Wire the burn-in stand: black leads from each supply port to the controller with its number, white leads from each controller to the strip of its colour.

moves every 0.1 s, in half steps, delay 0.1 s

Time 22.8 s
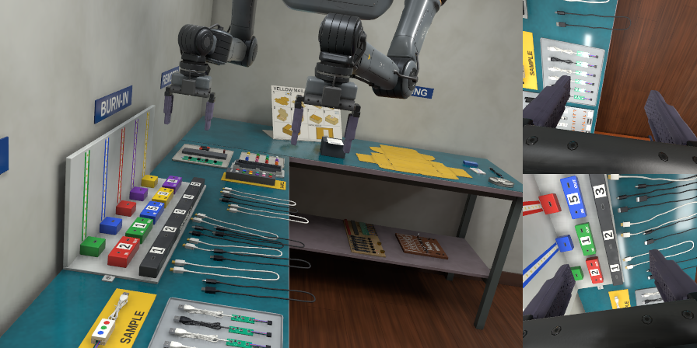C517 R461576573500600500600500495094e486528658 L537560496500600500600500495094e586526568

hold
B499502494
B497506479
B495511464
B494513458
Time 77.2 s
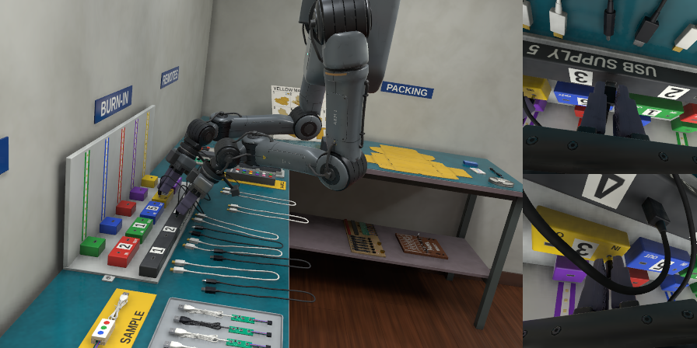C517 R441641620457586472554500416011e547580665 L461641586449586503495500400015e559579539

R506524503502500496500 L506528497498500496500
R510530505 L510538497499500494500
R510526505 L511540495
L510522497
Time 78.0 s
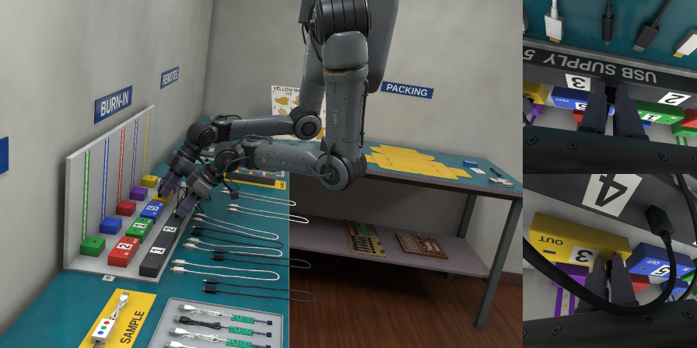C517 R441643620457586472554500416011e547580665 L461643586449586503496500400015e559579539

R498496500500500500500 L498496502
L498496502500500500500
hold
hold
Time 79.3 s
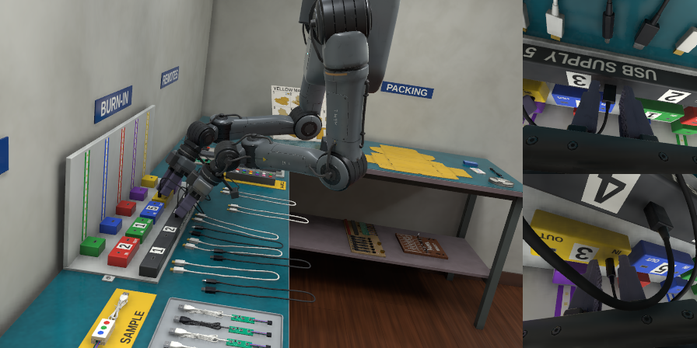C517 R441642620456586473553500415024e547580665 L460642586448585503496500400027e559579539

R519426510493528529500 L522434498493512509500
R530420505500526540500e600482521 L527428495486526515500
R533432493518510542500e587484495 L523442488476538516500
R530444485530498541500e571490471 L518450482468546517500
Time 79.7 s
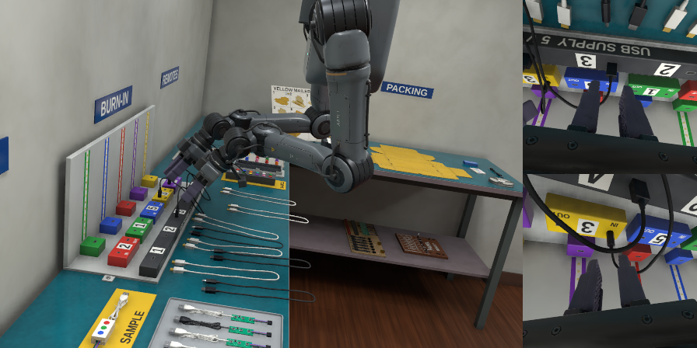C517 R445628622438575479540507409024e562578669 L465629586443582504485495401027e562579534

R531456477540494538500e553496459 L515456475464552518500
R540478462555492534500e532502447 L518470460456556519500
R546492445563492531500e521504434 L518480444452560521500
R552500431574478522500e513504439 L518490429443564524500
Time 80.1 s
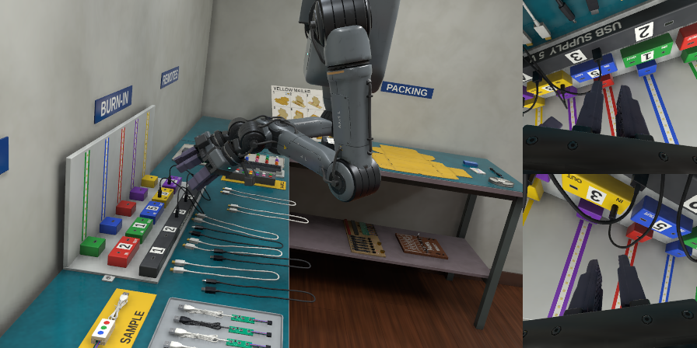C517 R452618617419559495537545419024e573577661 L469620580434575507452464420021e563579519

R557506422588458509500 L519502420435570527500
R559510420595448500500 L519508418428574531500
R559514416595446496500 L519510414424572532500
R561524420593446494500 L523518416422568534500
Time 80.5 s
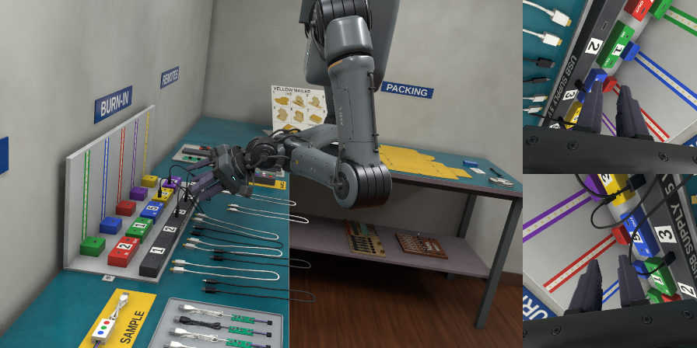C517 R464619600413550505547584474024e575578651 L473619563424564511436426480021e560572488

R564538432595446494500 L528528423420566534500
R566554449595446494500 L537542434418560530500e482458440
R565568461595446494500 L544552446415556525500
R559572472593446496500 L544556460413554521500
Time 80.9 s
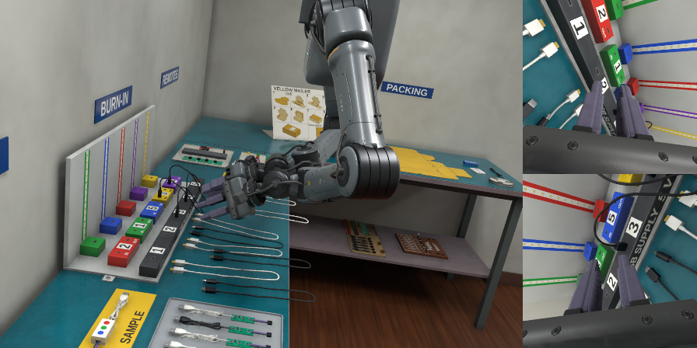C517 R479627584414550506545571554024e573578644 L479625545416551516465425556021e556560468

R555570478593446496500 L543558470412552517500
R542556484579454494500 L534548480424542514500
R525534489557466494500 L523530488447530510500
R512518497534480498500 L513516495469518505500
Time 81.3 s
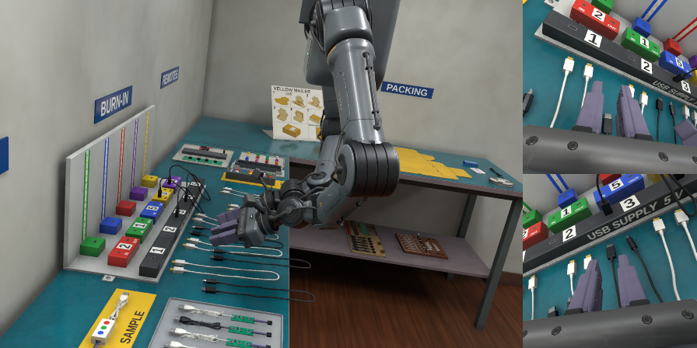C517 R490642579413549506515515598024e570579639 L488637538415550517504474596021e556560467

R504508498512492499500 L502506498488508501500
hold
L500500500
hold
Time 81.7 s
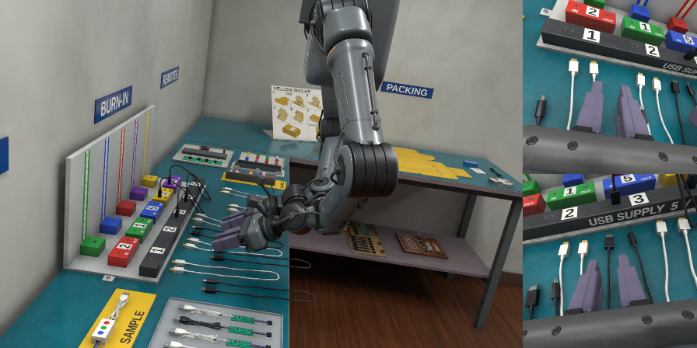C517 R492644578413550505506500600024e569579638 L490639537415550517513488598021e555560467

R484500498500502500500
R458502498500504500500
R438506497500506500500
R438510501500506500500
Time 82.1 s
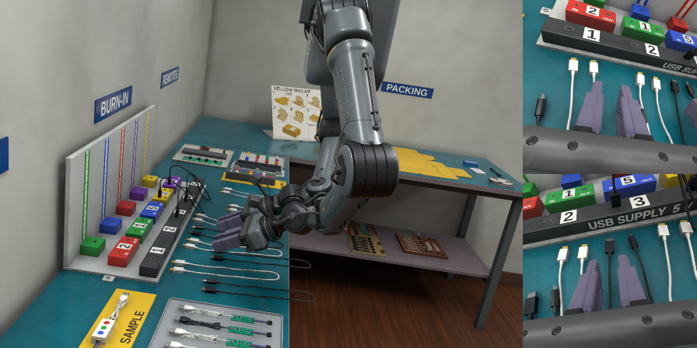C517 R488645578414550507508500600024e567580637 L490639537415550517513488598021e555560467

R447518502500504500500
R461530506500504498500
R475532505
R488524503
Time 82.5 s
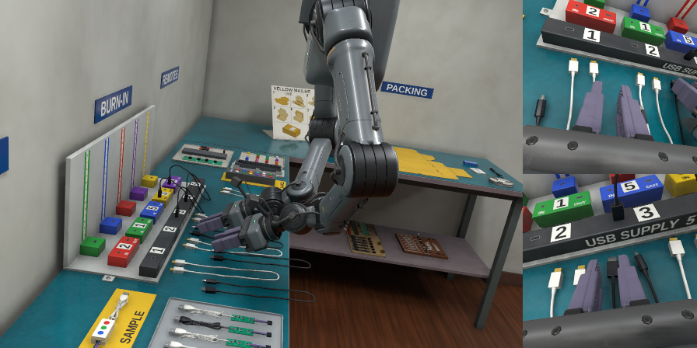C517 R476649579414550510512500599024e560580632 L490639537415550517513488598021e555560467

R498514500 L500500500
hold
R500504500500500500500
R500504500500500500477
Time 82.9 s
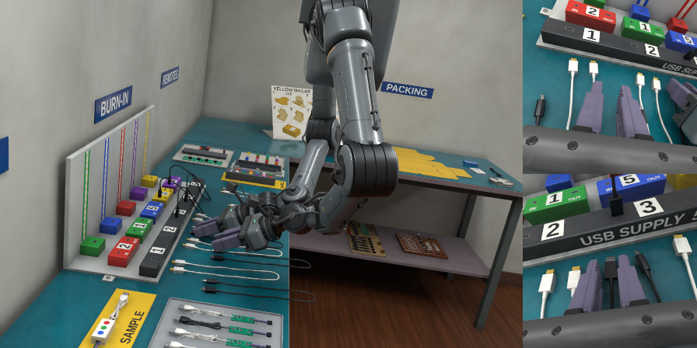C517 R474652579414550510512500599024e558580630 L490639537415550517513488598021e555560467

hold
hold
hold
hold
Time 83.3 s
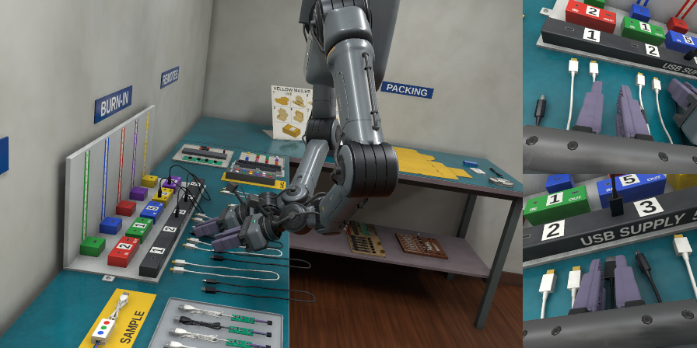C517 R474652579414550510512500599016e558580630 L490639537415550517513488598021e555560467

hold
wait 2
R502486500 L500502518498498500500
R503466506 L502504540496496502500
R505450531500496500500 L502506573496494502500
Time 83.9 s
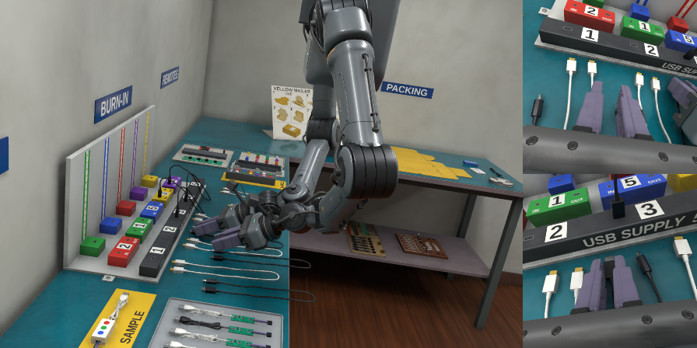C517 R474650579414550510512500599015e558580631 L490639540415550516512489599021e556561468

R508450557500490500500e514506600 L504510595496494500500
R509472585500484500500e507500627 L504512609494492501500
R505498601500480502500 L503512609494492501500
R507508607500480502500 L503510609494494499500e506542613
